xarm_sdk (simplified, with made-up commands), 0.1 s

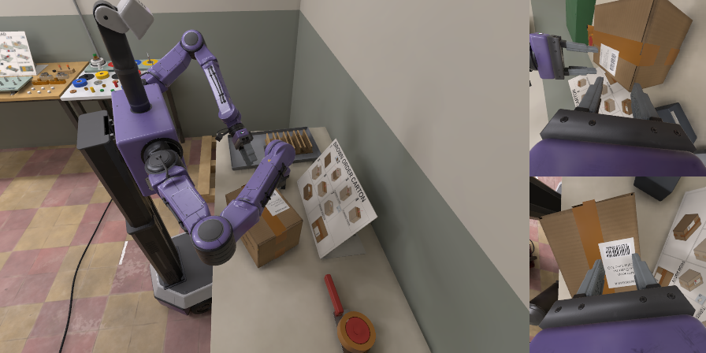R 397 -292 235, -2 21 -98, 99 11 1, 50. L 380 -138 253, 9 -82 -57, -6 57 -82, 50. Base. Camera 102 -857 961, 30 63 -72, 91 -42 1
right.set_servo_cartesian([396.5, -292.0, 234.7, 179.6, -12.0, 96.2])
right.set_gripper_position(452)
left.set_servo_cartesian([379.8, -137.7, 252.7, -124.8, 0.3, -173.8])
left.set_gripper_position(455)
base.move(0.0, 0.0, 0.0)

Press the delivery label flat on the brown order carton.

right.set_servo_cartesian([398.7, -316.1, 296.6, 179.9, -11.9, 96.1])
left.set_servo_cartesian([377.9, -120.9, 269.6, -124.9, 0.2, -173.8])
base.move(-0.1, 0.0, 0.0)
